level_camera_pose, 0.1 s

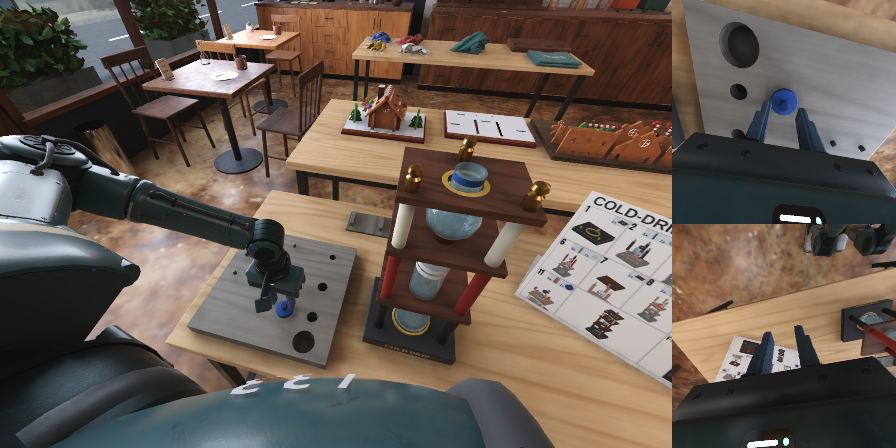R 454 259 22, -1 100 0, -97 -1 26, 30. L -124 571 325, 0 100 0, -96 0 27, 35. Base. Head 27 45. Camera 1360, 0 70 71, 100 0 0
R614565255499600500403499526030 L469643331500600500404500527035 B500500500 E500500

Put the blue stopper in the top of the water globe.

R614565256 L469647331
